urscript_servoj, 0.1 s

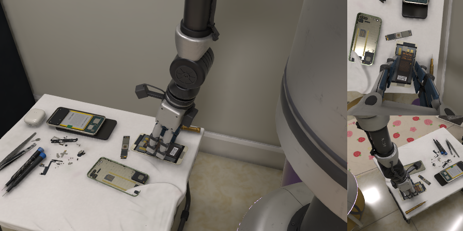R joints -64 115 61 -23 -12 6, 198 400 349, 4 27 -96, 99 -15 0, 50. Torso joints 17. Camera -364 193 983, 70 22 -68, 30 -95 0
servoj([-1.1248, 2.0013, 1.0689, -0.3991, -0.2098, 0.1060])
rq_move(149)
set_torso([0.017])

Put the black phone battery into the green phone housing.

servoj([-1.1267, 2.0095, 1.0560, -0.4023, -0.2068, 0.1109])
